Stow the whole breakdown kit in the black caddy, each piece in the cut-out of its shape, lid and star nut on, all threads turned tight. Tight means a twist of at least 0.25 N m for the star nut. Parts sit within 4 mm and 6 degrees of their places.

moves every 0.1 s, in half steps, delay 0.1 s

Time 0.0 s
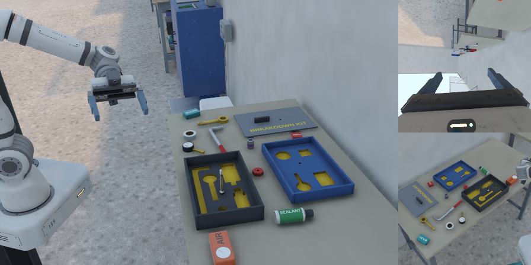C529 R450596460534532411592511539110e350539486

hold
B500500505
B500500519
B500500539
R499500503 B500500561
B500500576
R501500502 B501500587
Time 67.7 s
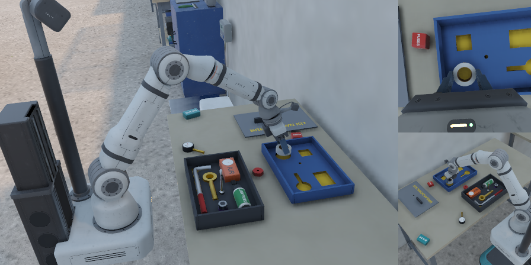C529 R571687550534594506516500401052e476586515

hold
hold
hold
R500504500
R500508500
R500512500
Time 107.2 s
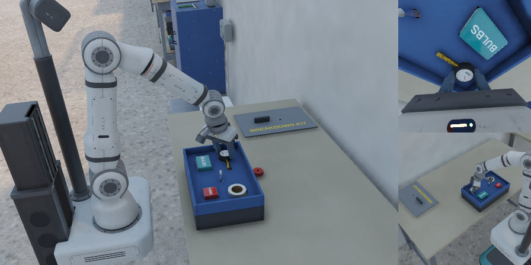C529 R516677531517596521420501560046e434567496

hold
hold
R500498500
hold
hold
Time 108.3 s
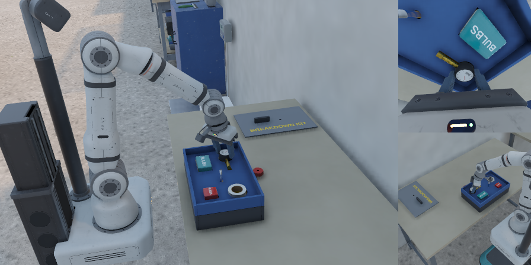C529 R516676531516596521420500560046e433567495

R498506501
R498508501
R500508500
R500508500
R500500500
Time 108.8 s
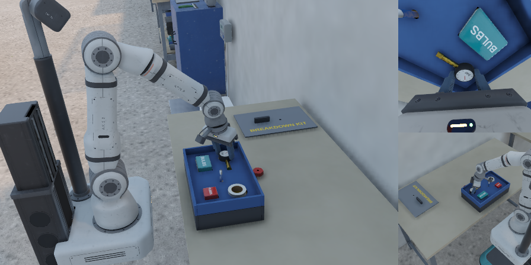C529 R516678531517596521420501560046e434567496

hold
hold
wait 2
R500498500
R500498500500500500510
R500498500500500500508
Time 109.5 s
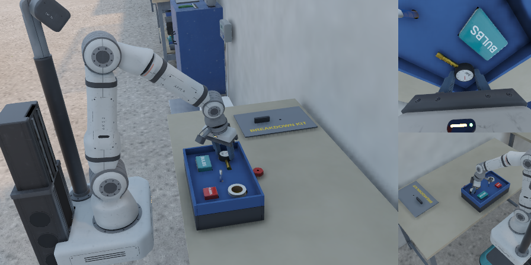C529 R516678531516596521420500560046e434567496

hold
hold
hold
hold
R501480502499498498500
R503462505498492497500
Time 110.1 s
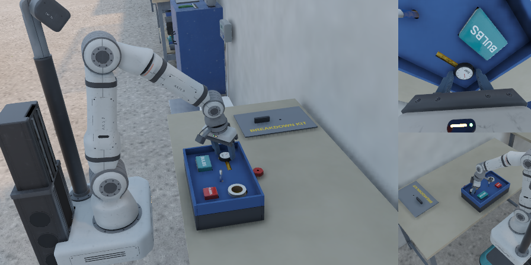C529 R516677531516596521420500560054e434567496

R513450523494480494500
R526456547492468491478
R545474576487454487500
R554494594484442482500
R558510601482436480500
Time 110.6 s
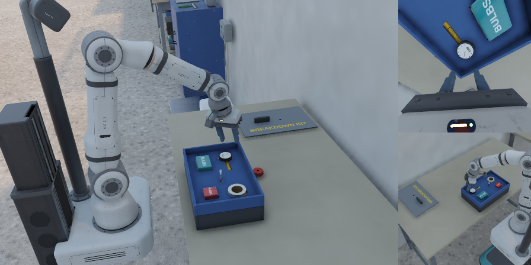C529 R522668542519597518408511537040e434567497

R555516600483432478500
R552518595485432477500
R551518593487430477500
R551518589487430480500
R549516587488430482500
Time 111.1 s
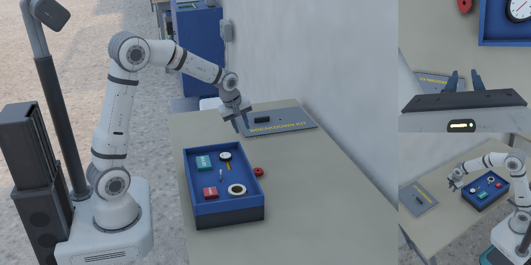C529 R535672567527595518408531477032e450572510

R548516588485430484500
R548518588483430485500
R546520589478432488500
R547518587475432490500
R547518587473434491500
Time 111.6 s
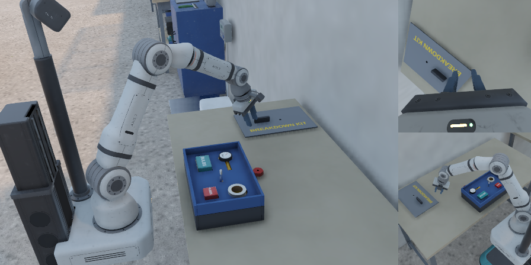C529 R547676590527594519443532424032e463582524

R548520588471434492500
R549520590470436494500
R552520590470440494500
R548518585475450495500
R542518575481458496500
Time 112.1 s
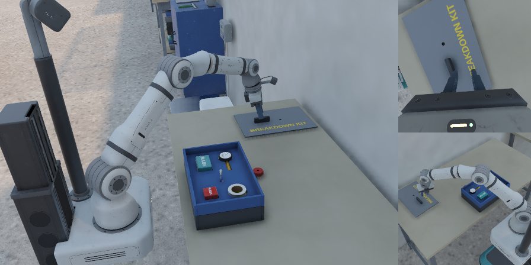C529 R559681612525597508495509401032e478602543

R530522554488468496500
R520524535492478495500
R509516518498488497500
hold
hold
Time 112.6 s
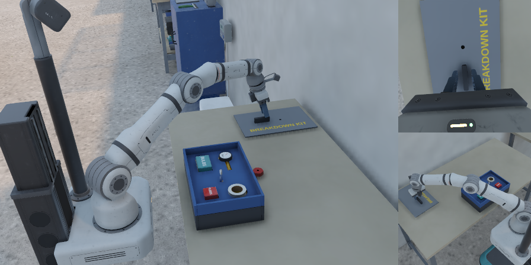C529 R565687623526596505517500401032e484621554

hold
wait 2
R502498499
R503498501
hold
R498498501
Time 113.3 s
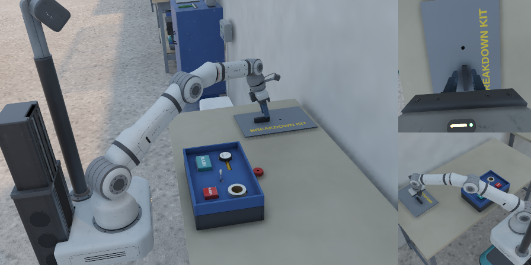C529 R565686623526596505516501401032e485621554

hold
hold
R500502500
R502504499
R502508499
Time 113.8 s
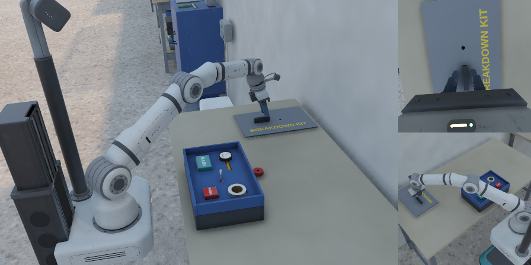C529 R565686623526596505516501401032e485621554

R500508500
R500508500
R501508502
R503510501
R503512501
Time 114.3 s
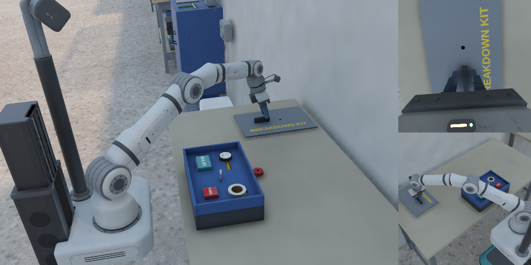C529 R565688623526596505516501401032e485622555

R502510499
R502510499
R503510501
R503510501
R503510501
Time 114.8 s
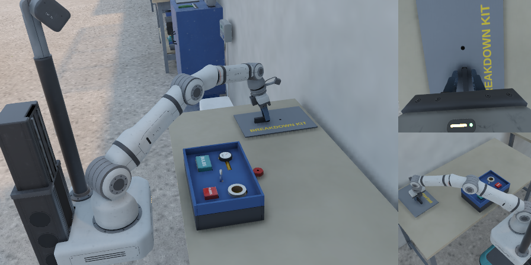C529 R566691623526596505516501401032e486623555

R503508501
R503508501500500500468
hold
R500502500
hold
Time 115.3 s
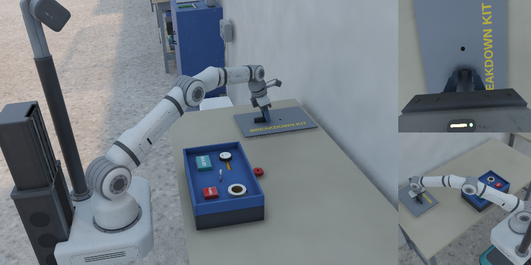C529 R567693623526596505516501401029e486625555

hold
hold
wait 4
R497502499
hold
hold
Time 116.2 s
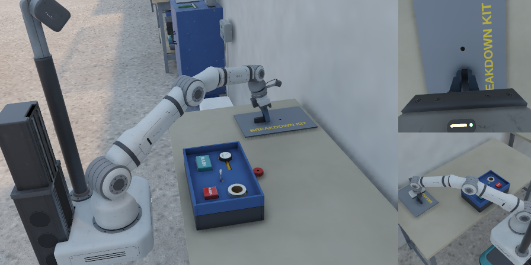C529 R567693623526596505516501401014e486625555

R500500500
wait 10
R499478498500502500500
R496454493500506500500
R488426474500516500500
R474412450500524500500
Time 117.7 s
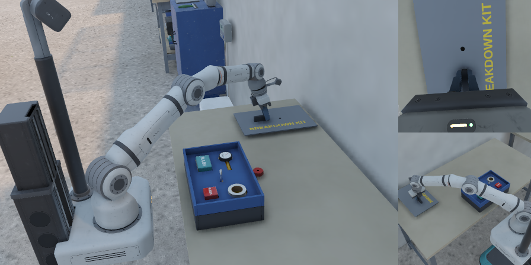C529 R566690623526597504514501401014e486623555

R459418422500532500500
R447430403499536498500
R441448391499540498500
R440458386500544500500
R438468383500548500500
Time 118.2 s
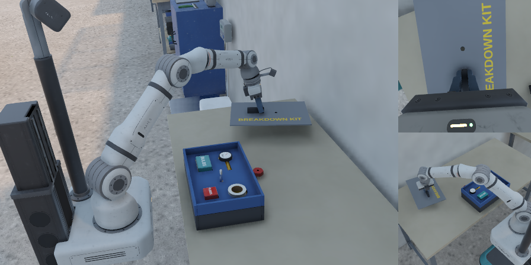C529 R556672603526596497486501401014e475598542

R438470383500548500500
R435472382498550501500
R435472382498552501500
R435472382498552501500
R436472384499552498500
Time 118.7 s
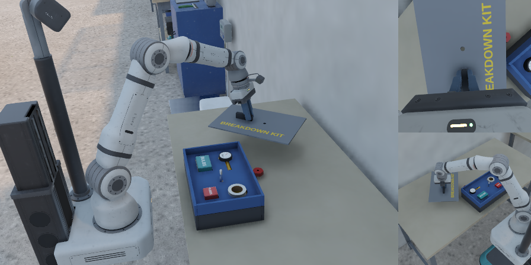C529 R541665573522597487446501416014e460580524

R435472382499550498500
R436472384500550500500
R436472384498548501500
R436472384498548501500
R435476385498544501500
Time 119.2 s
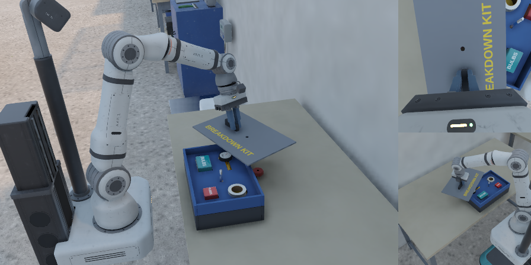C529 R525659544515597479415502448014e444570507

R436480387498540501500
R441496395497534499500
R451514410497530499500
R467530438498522501500
R483536466498514501500
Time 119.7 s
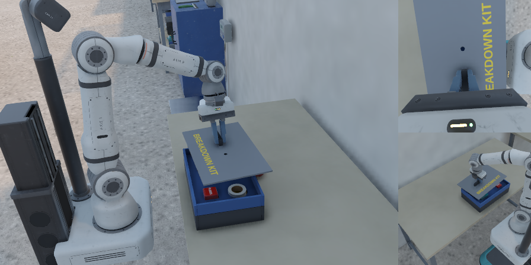C529 R510657517507597475402502479014e428566495

R495526489
R498510497500502500500
hold
hold
hold
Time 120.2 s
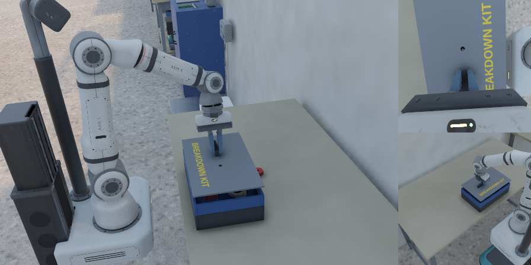C529 R508662512505597475401501485014e427566494

R500500500497500499500
R500504500
R500508500
R500510500
R500510500
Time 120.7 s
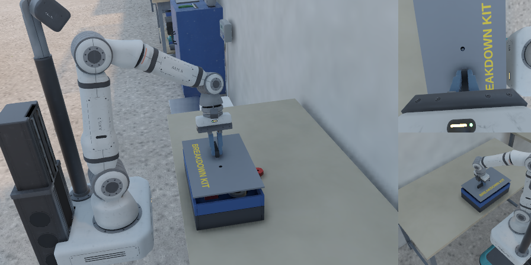C529 R508664512505597474401501485014e428566495

R500508500
R500508500
R500510500
R500510500
R500510500
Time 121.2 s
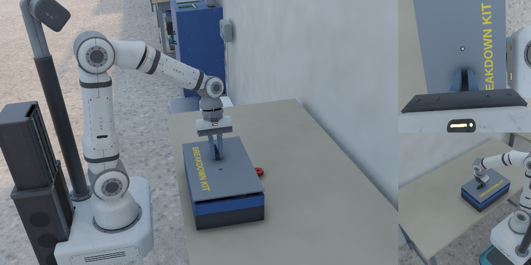C529 R508667512505597474401501485014e430567495

R500508500
R500506500
R500506500
R497504499
R499504498
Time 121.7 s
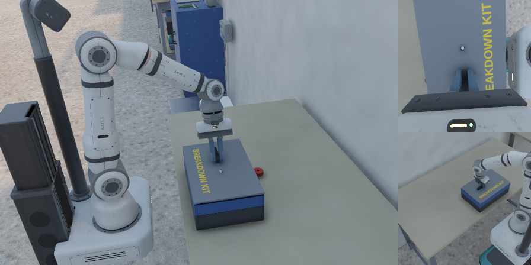C529 R508669512505597474401501485014e431567496

R500502500
R500502500
R500502500
hold
R500500500
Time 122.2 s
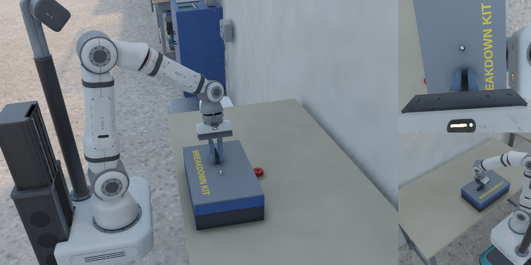C529 R508670512505597475401501485014e431567496

R500498500
hold
hold
hold
hold
hold
R500500500500500500510
R500500500500500500506
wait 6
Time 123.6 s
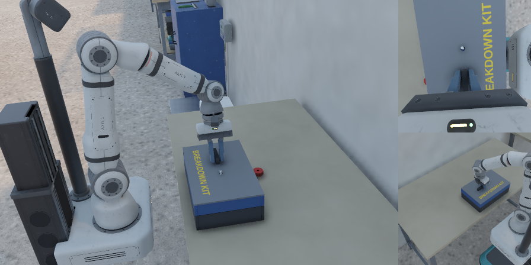C529 R508670512505597475401501485020e431567496

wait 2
R500476500
R501452502500498500500
R510430505502486503500
R524426511507472507500
R551444519510460508500
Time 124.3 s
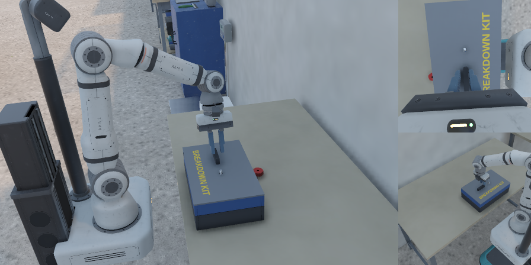C529 R509660513505597476402500479020e428566495

R573472529512452507534
R592504538514442507500
R598526541514434507500
R592548538512428507500
R582564535508428509500
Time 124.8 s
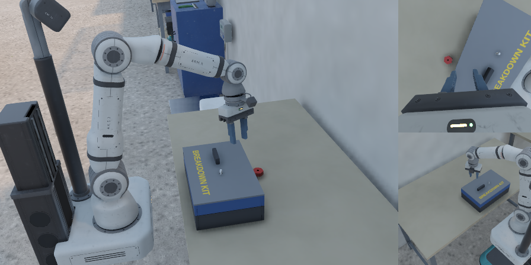C529 R529658521507599489423498436044e440568498

R569584529509428511500
R556600523508430512500
R534608516508440509500
R517604511508452505500
R504582502506472501500
